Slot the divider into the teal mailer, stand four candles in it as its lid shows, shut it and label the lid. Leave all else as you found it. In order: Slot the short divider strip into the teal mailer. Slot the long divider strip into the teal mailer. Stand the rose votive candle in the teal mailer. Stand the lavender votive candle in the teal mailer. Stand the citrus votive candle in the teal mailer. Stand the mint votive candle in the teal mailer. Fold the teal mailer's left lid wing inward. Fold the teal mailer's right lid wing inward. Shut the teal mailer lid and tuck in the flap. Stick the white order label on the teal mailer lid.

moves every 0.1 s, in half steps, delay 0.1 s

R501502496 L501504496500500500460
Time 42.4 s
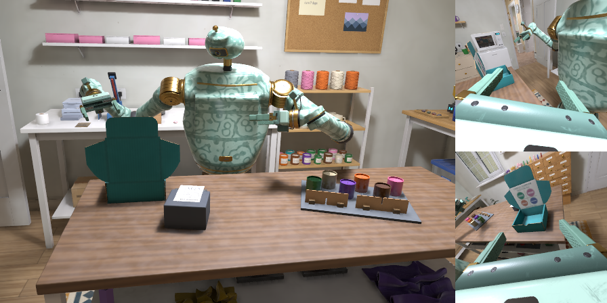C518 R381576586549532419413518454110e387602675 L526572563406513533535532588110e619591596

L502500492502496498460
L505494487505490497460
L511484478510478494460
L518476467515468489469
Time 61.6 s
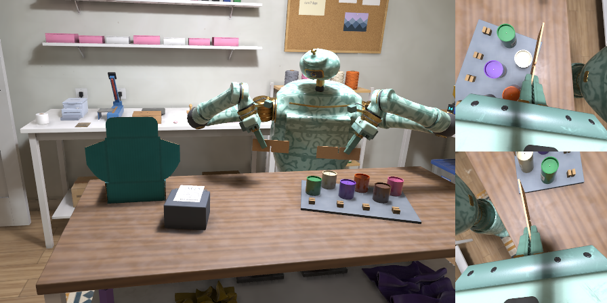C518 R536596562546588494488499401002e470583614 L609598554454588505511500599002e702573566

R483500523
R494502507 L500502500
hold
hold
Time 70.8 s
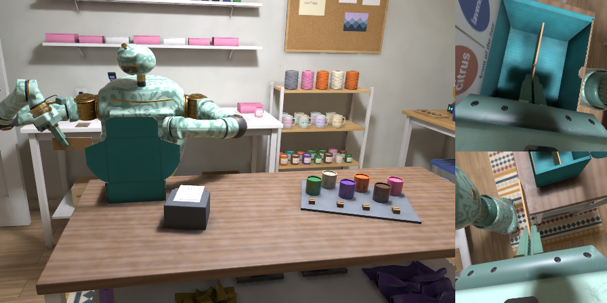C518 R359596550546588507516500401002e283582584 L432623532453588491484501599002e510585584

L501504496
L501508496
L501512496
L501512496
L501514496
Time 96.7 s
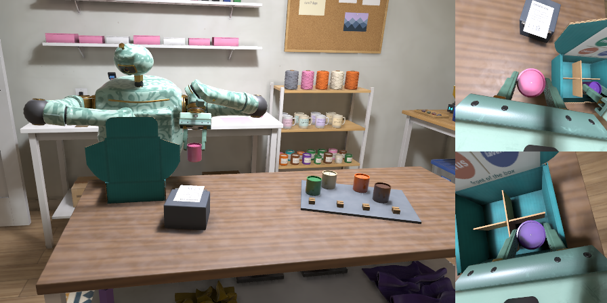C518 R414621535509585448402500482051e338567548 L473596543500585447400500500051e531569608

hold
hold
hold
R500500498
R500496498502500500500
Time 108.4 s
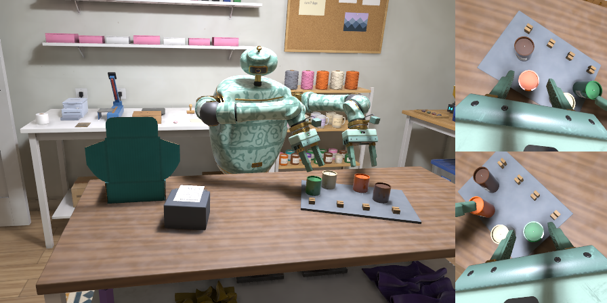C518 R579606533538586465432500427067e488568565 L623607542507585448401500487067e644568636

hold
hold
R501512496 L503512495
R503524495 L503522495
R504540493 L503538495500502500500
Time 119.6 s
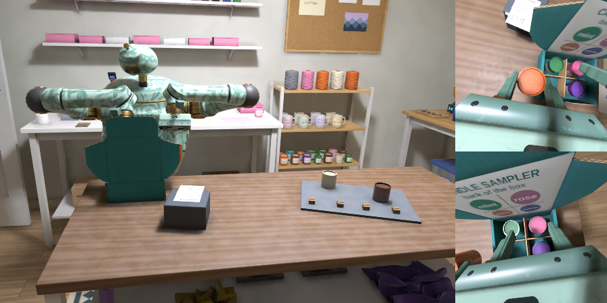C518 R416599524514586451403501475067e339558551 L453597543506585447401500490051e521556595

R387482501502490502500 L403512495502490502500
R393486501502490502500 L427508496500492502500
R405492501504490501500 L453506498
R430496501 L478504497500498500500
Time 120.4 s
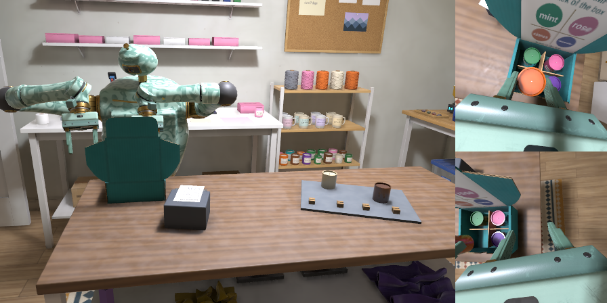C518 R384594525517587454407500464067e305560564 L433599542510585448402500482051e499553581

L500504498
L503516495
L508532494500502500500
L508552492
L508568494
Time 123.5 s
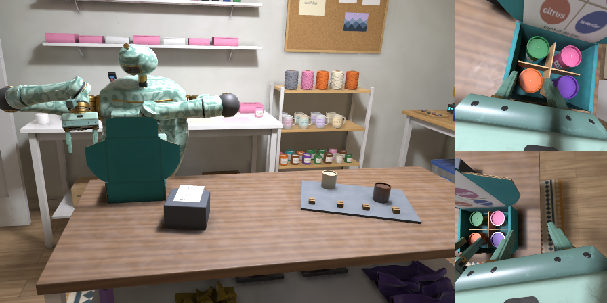C518 R384594525517587454406500465067e305560564 L435614542508585447401500484055e502563579

L555436502502506498500
L578444499502510500511
L597454497504512501500
L606464495504512501500
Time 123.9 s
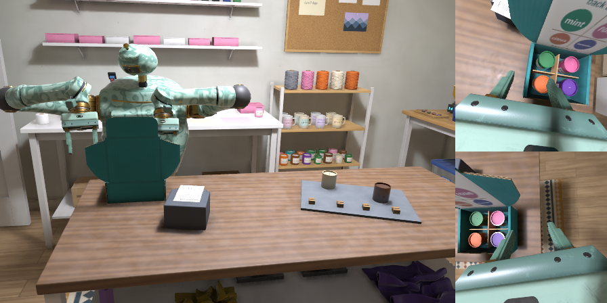C518 R384594525517587454406500465067e305560564 L448600543505585448401500489066e513556587

L604474495504510499500
L592482494502508498500
L569490495502506500500
L546496496502504500500
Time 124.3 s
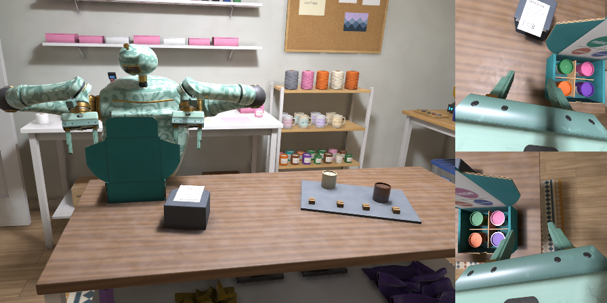C518 R384594525517587454406500465067e305560564 L469594542501587450400500497066e529558603

L521500497
hold
hold
L501504496
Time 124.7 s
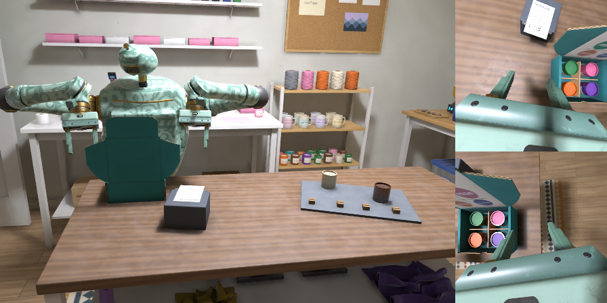C518 R384594525517587454406500465067e305560564 L473594542500587451400500498066e532559607

R502502498502502498475 L501502496500504500475
R503496495510506494500 L498496491500512498500
R508490492519512490500 L494490482503522497500
R513482489531522482500 L488480471505540495500
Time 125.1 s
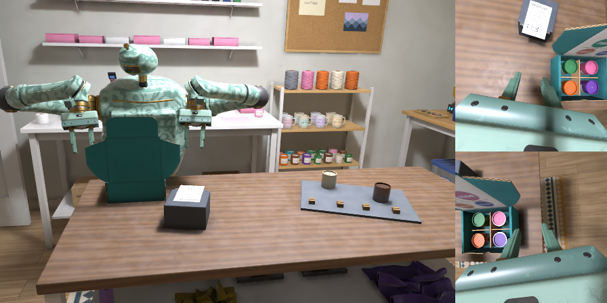C518 R384593525518589458405504468042e305560564 L473593541498587451400501504041e532559607

R518476485542530477500 L486474464508554494500
R522470484549536474500 L482470459508564494500
R524468483552538471500 L483470457508568494500
R522468482552538471500 L483472457508570492500
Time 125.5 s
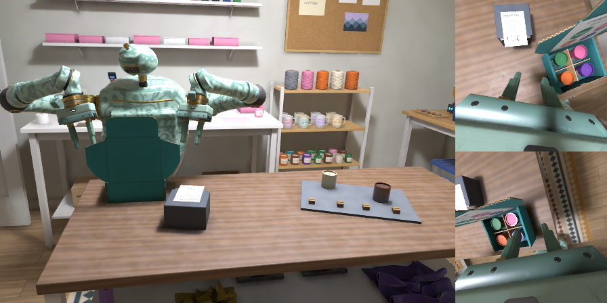C518 R388587522527594481404527496042e311559561 L470587534483590460410503544041e529557603

R523466481554538471500 L483476457506570491500
R525468481554538471500 L485480458506570491500
R527470479552540471500 L487484458508570492500
R526472477552540471500 L488490460508566492500
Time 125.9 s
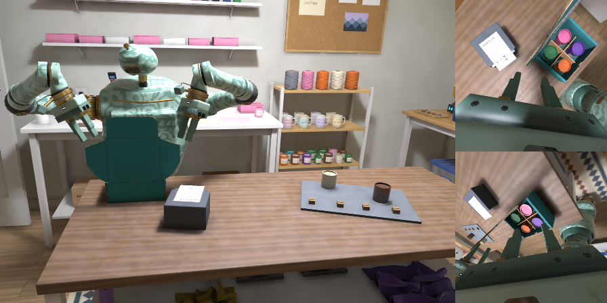C518 R393579519546588508416541537042e317561557 L466581525471593478445503584041e520553595

R524472477552538469500 L490492463506558493500
R526474475552538469500 L492496472503544495500
R527474473552540471500 L497498479503528497500
R527476473552540471500 L501500488500514498500
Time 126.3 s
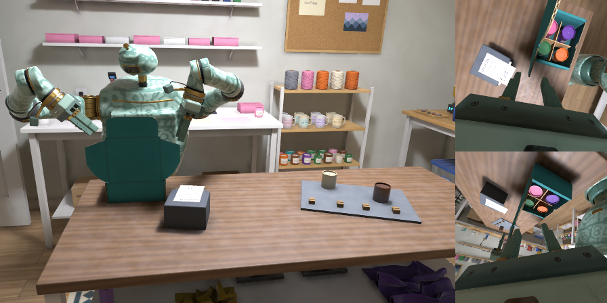C518 R399573515569569522442535574042e322566554 L463579519469595494481500598041e506549586

R525480473552538471500
R521484470549536472500
R519486471545532473500
R513490476533524479500 L501502494
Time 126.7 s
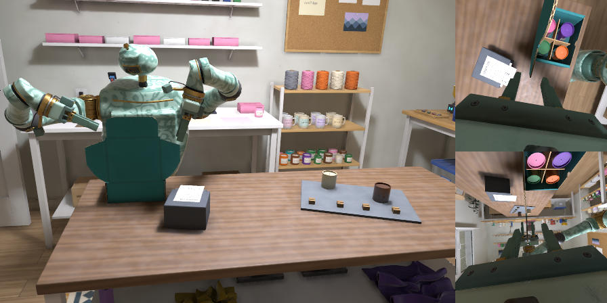C518 R404568510587544521471512595042e323574552 L464579519470595495484501599041e503548585

R510494484521516486500
R504498491512508494500
R501502494
hold
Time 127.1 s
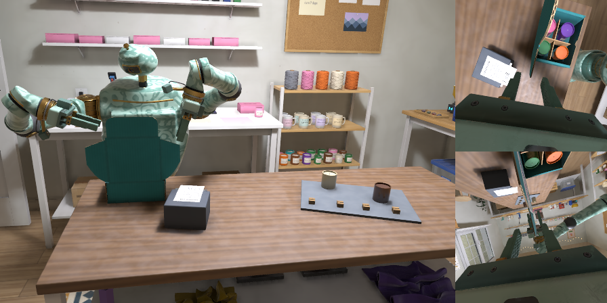C518 R406566508592534517482499598042e322580553 L464579519470595494484501599041e503548585

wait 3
L501502494
hold
L501504494
hold
L501502494
hold
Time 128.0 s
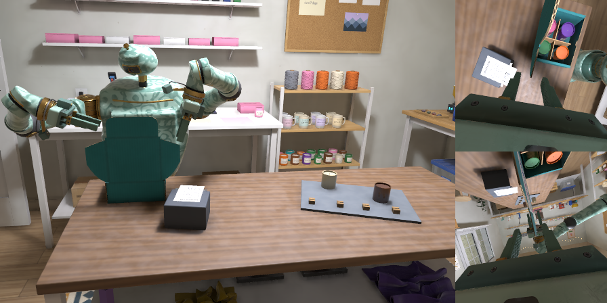C518 R406566508592534517482500598042e322580553 L464579519470595494484501599041e503548585

R507506495 L497506495
R515510497500500500495 L493514494502500500495
R529514500 L492526492
R539516500500502500495 L488534491502502500495
R537516500 L490532492
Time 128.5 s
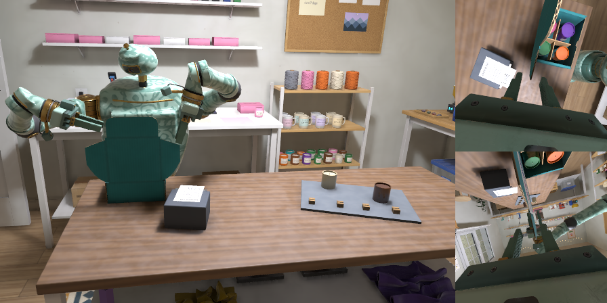C518 R409568508592534517482500598037e323581552 L462582518470595495484500599036e503550584

R527512500500500500495 L491524494500500500495
R515508497 L495514495
R507506497500500500495 L499506494500500500495
hold
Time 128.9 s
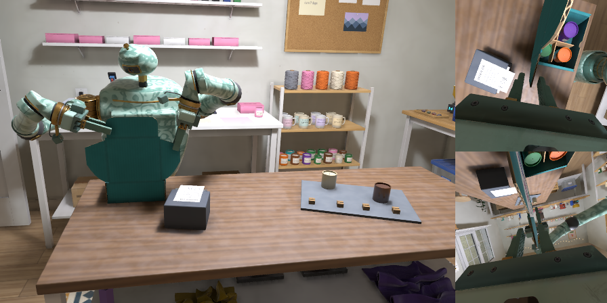C518 R415570509592534517482500598028e326582552 L460587518470595496485500599027e504552583

R501502494500500500495 L501502496500500500495
L501502496
R501502496500500500495 L501502496500500500495
hold
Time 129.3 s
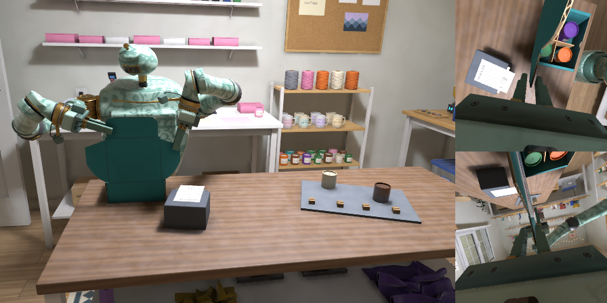C518 R415570509592534517482500598018e326582551 L460587518470595495485500599017e504552583

R499502496500500500496 L499502494500500500497
L501502494
R501504494500500500497 L501502496500500500497
L501502496
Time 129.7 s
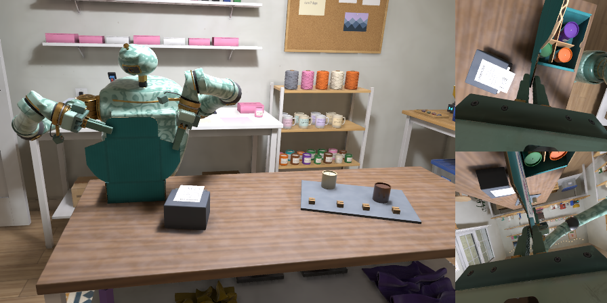C518 R415570509592534517482500598008e326582552 L460587518470595495485500599009e504552583

R501504494500500500497 L501502496502500500497
hold
hold
R499504494492502498505
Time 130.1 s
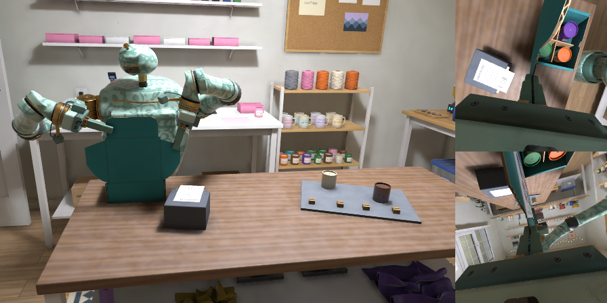C518 R415570510592534517482500598002e326582552 L460587518470595496484499599002e503552583

R501504496480502496500
R500506502464502494500 L499502494498502500505
R499508506447502490500
R498510510433502489500
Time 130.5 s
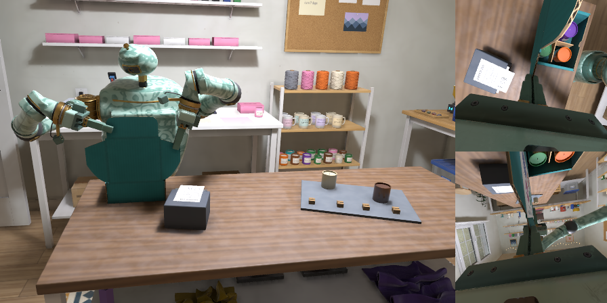C518 R415570510593534513482514597002e323584553 L461587518470595496485499599002e503552583

R497514512427502488500
R498516510425500487500
R498520508425500487500
R498522508423500487500
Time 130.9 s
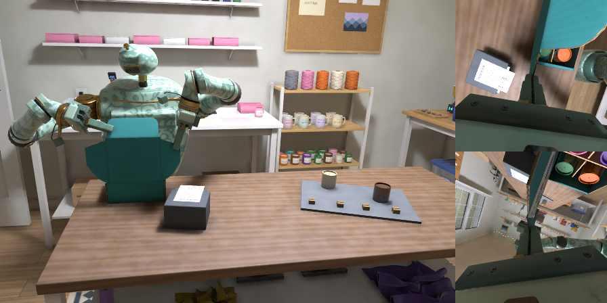C518 R414571514596527496486562578002e315592557 L460587518470595496485500599002e503552583

R497524505425500485500
R497526503425500485500
R500528500427500488500
R500528498427500488500
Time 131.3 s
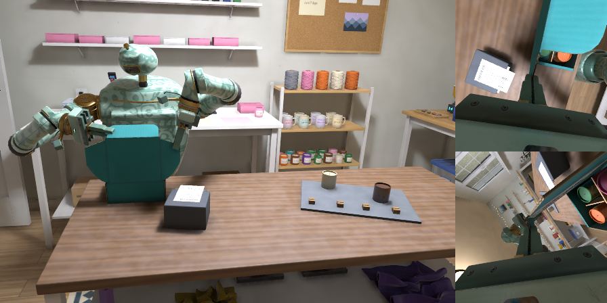C518 R414574516598510485495595531002e310603563 L460587518470595496485500599002e503552583

R499530494427500488500
R500530492431500489500
R500530490433502489500
R500526490447502490500
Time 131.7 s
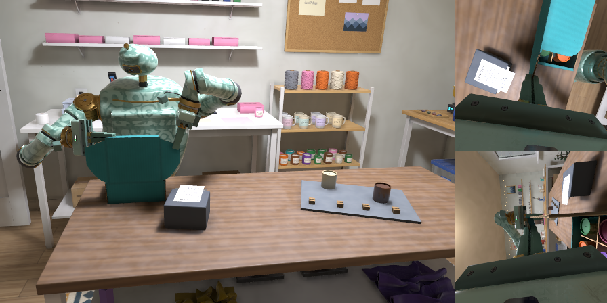C518 R414578516599491485505597477002e314617568 L460587518470595495485500599002e503552583

R500524490462502494500
R500520490480502496500
R500518492494500499500
hold
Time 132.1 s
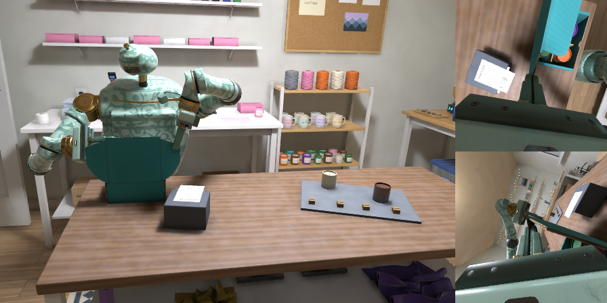C518 R414580516598481489511584447002e320624570 L460587518470595495485500599002e503552583

hold
R499504494500500500500
hold
R499506496
hold
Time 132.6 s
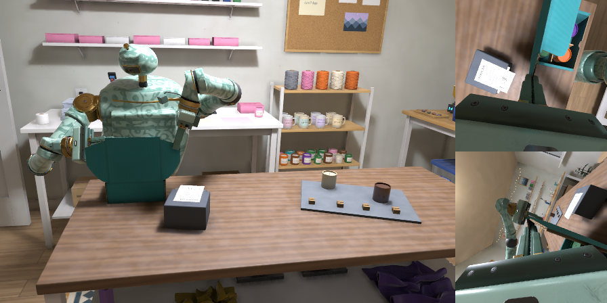C518 R414580515598481489510584446002e320624570 L460587518470595496485500599002e503552583

hold
R501506496
R501504496
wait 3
R499504496500500500520
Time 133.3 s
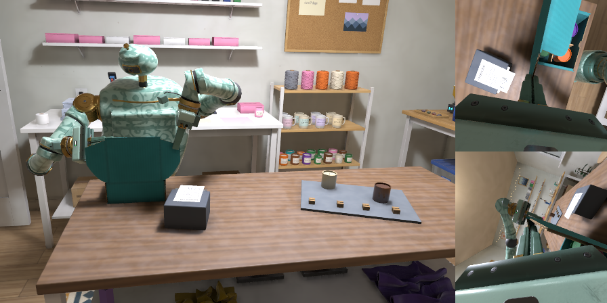C518 R414580516598481489510584446002e320624570 L460587518470595495485500599002e503552583

hold
hold
hold
R501506496502500500500
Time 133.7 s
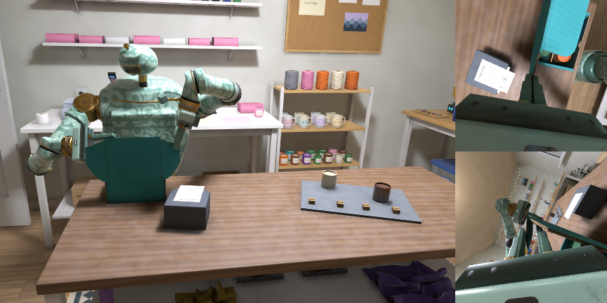C518 R414580516598481489510584446022e320624570 L460587518470595495485500599002e503552583

R495510497514500501500
R488514497526500504500
R480510500543500510500
R471500502557500513500
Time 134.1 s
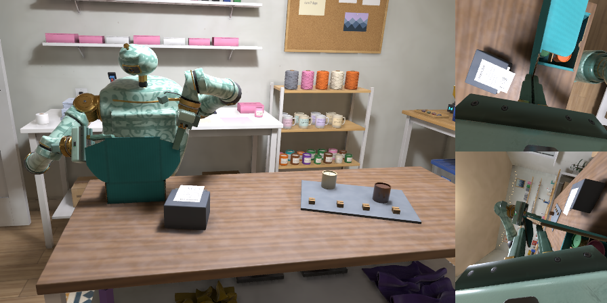C518 R413581516598485487508591459022e317623571 L460587518470595495485500599002e503552583

R466492505558498515500
R467488503551494518504
R469490499525484524500
R477494495496474528500
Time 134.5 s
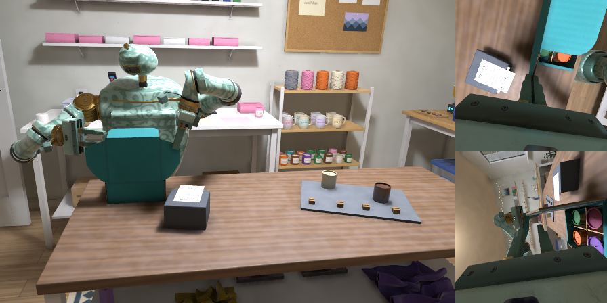C518 R406579517599503487496600496026e306611570 L460587518470595495485500599002e503552583

R479496491472464533500
R482500490456458533500
R482500488449454534500
R483502486449454534500
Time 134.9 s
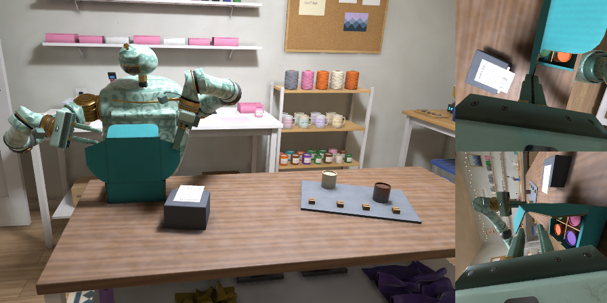C518 R401578516596527510478592469026e309598562 L460587518470595495485500599002e503552583

R483502486449454534500
R481504483449454534500
R484506482449454534500
R490510479449454534500
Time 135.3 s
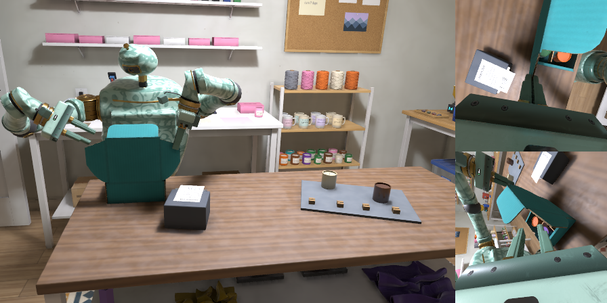C518 R397578513579556525475567430026e318580554 L460587518470595495485500599002e503552583

R495514478447454533500
R497514477447454533500
R497514475449454534500
R498514473450456532500
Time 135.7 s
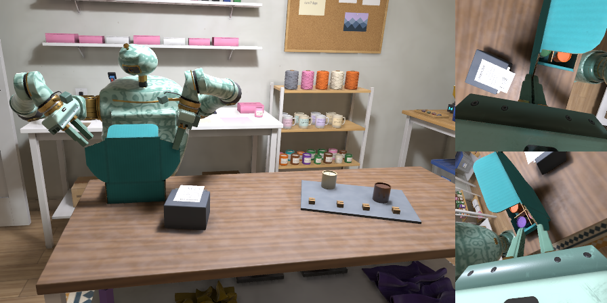C518 R395580509553582521492530405026e328565552 L460587518470595495485500599002e503552583

R501520476457462527500
R504528480467470521500
R509536486479482514500
R512540492488492506500
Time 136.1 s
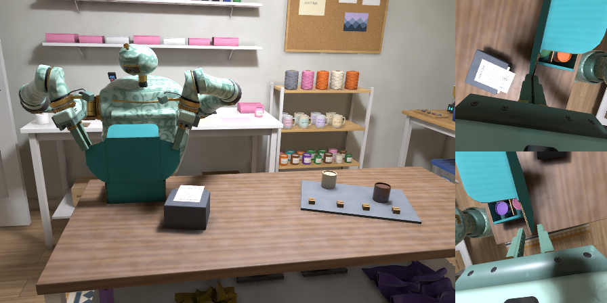C518 R395584506533594507515502401026e334558552 L460587518470595495485500599002e503552583

R511534496
R509524498500500500495
R505512497
R503504497502500500495
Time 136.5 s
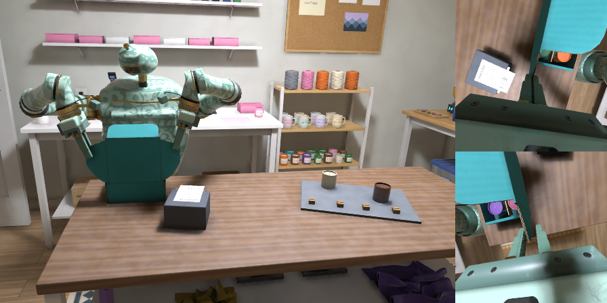C518 R397590506531595504517499401021e333561551 L460587518470595496485500599002e503552583

R501502496
R501502496500500500495
hold
R501502496500500500497
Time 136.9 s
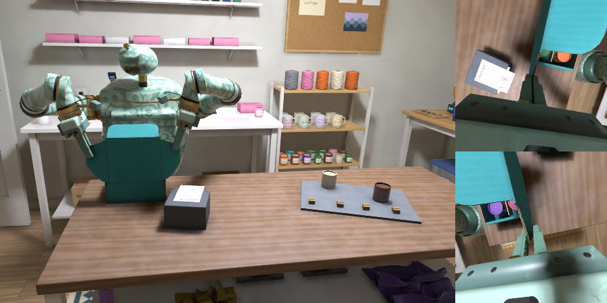C518 R397590506531595505517499401011e334561551 L460587518470595495485500599002e503552583

hold
R501504494500500500497
hold
L501502496500498502500
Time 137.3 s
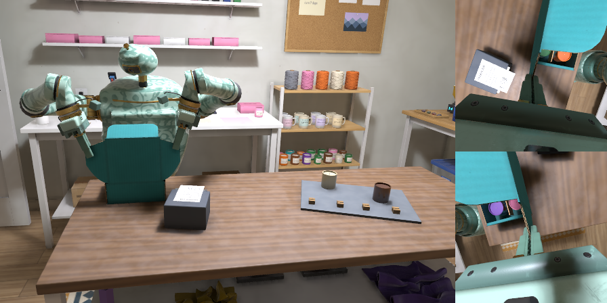C518 R397590506531595505517499401002e333561551 L460587518470595496485500599002e503552583

R500504498500508500500 L500502498500492502500
R500504502500518500500 L498502500500484502500
R501502506500530500505 L497504505500470502500
R501502513502542500500 L493504511502458502500
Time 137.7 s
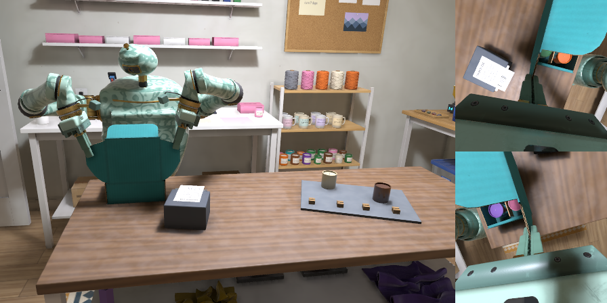C518 R397590507531595502508499400002e332562551 L460587519470595493476500597002e505552584

R502502517502552500500 L491504512501450504500
R504502517502556500500 L489504514499444504500
R508502518502556500500 L487504513500444502500
R508502518502558500500 L485504513502444502500
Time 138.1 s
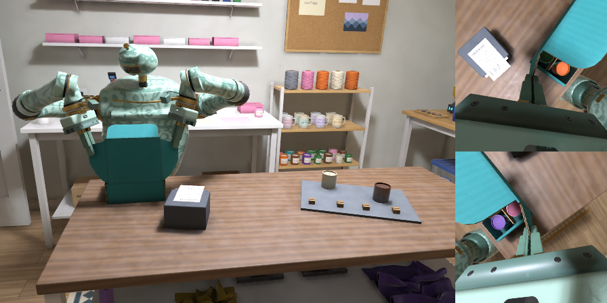C518 R398590511530595490470499405002e326564553 L458587523475595481441500581002e511553588

R511502517502556500500 L483504511502444502500
R513502515502556500500 L482504508502442502500
R515502514502556500500e509496498 L480504508500442502500
R517504514502556500500 L480504506500444502500
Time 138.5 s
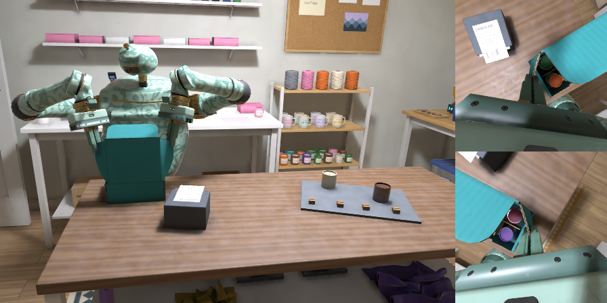C518 R400590515523595478433499426002e325564553 L455587526485595473413500549002e513552589

R519504515500556498500 L478506505497444503500
R519506515498556498500 L478506505495444503500
R519508517493554496500 L478508507491444504500
R518510518489552493500 L477512509485446503500
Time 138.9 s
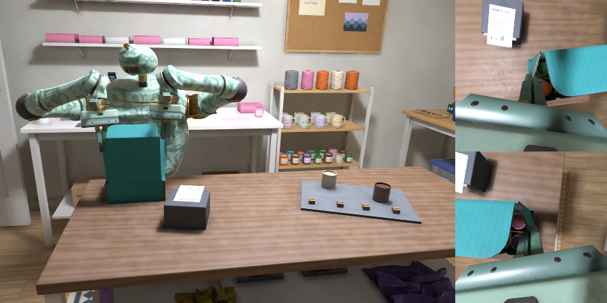C518 R404591519513594467408499460002e329564552 L450587528497594466400501509002e509550587

R515516524480546489500 L480518516477454503500
R510522527472536490500e495488503 L483524521469464503500
R505532532462524487500e484478509 L488532528459476501500
R500538535456514488500e481470510 L491538531451486497500
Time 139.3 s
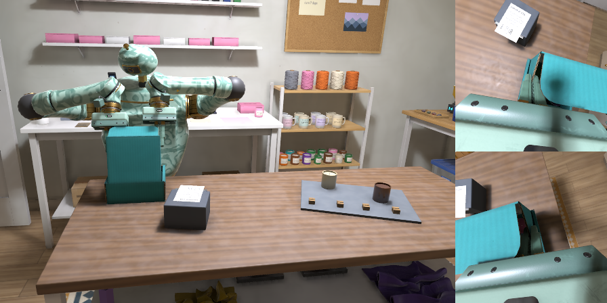C518 R406594524507584446401501489003e332563551 L446590532510584447402498479002e507548587

R496542534455506490500e492462510 L493542531454492496500
R499542531459502491500e515430516 L494542525458496497500e478476499
R499538524469500491500e535396526 L496534520468498497500e469462501
R500530518481500494500e547390535 L497526514480498498500e459452501
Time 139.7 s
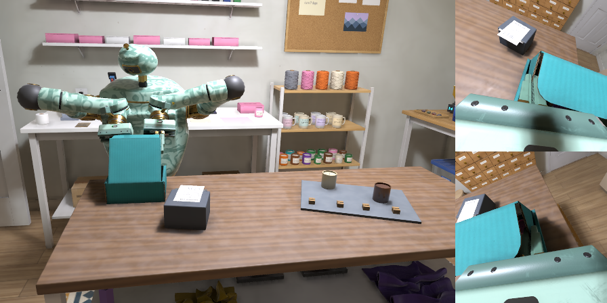C518 R406601531510558419401506492003e331555553 L444598539515558420403493477002e507548587

R498522510493500496500e539422529 L499516506490498500500e470460506
Re515464516 Le486474507
L501506494
hold
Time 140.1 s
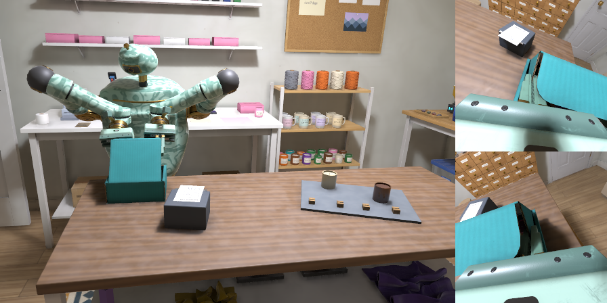C518 R405603532511551415401507491003e339540558 L444600541516551416403493477002e501542587

R499504496500500500500 L501504494
L501504494504500501500
hold
hold
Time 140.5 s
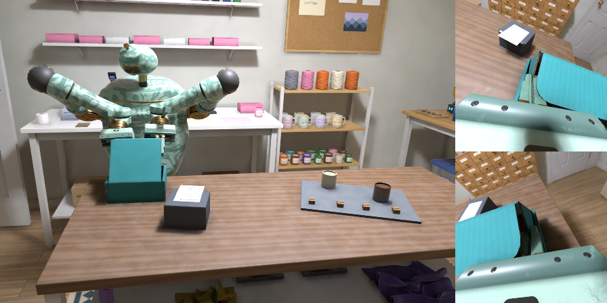C518 R405603532510551415401505491003e339540558 L444600541516552416403493477002e501542587

hold
R499504496500500500500
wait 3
R501504496500500498510 L501504496502498500490
hold
hold
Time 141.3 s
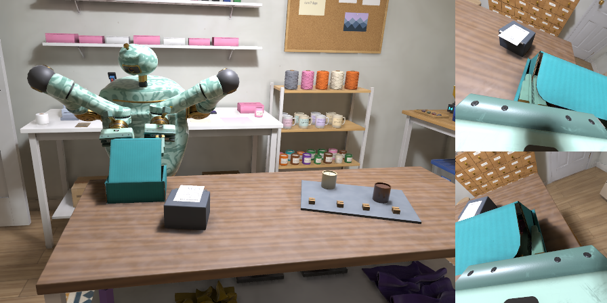C518 R405603533510551415401505491013e339540558 L444600541516552416403493477002e501542587

R501504496
R500504500
R498502508504500499500e500482510
R498498520505498497500e498468518
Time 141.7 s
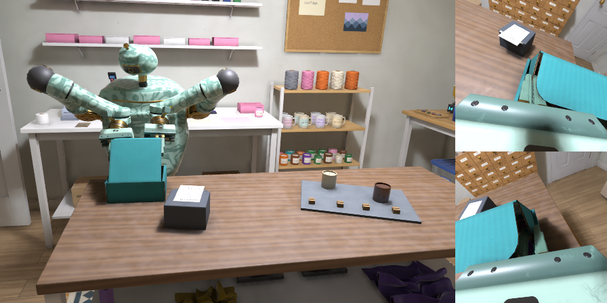C518 R405603533511552415401506491013e339540558 L444600541516552416403493477002e501542587

R495488534505496497500e496460526
R490482537506494501500
R486482526509492506500
R481488510513484513500
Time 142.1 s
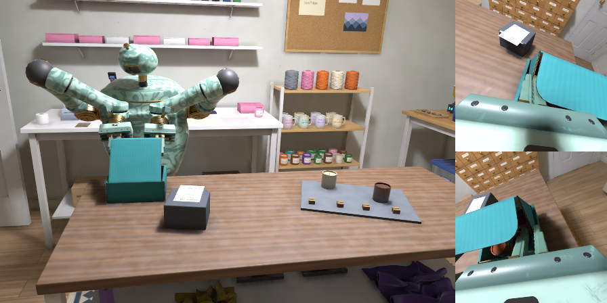C518 R403599540514555418401507488013e337535562 L444600541516552416403493477002e501542587

R475492494520472521500
R471490481525462526500
R477480474525454526500
R487466475524446522500
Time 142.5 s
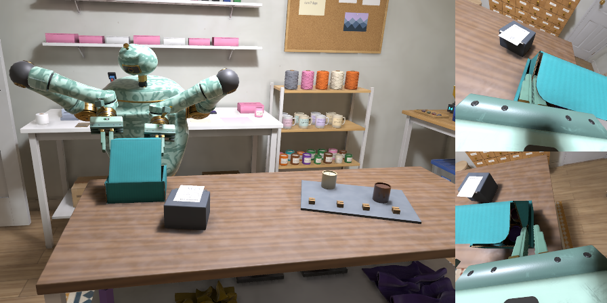C518 R397596539520570431406494466013e320537566 L444600541516552416403493477002e501542587

R499452475521440517500
R510446476516436512534
R517448479516434512500
R521458486516434512500
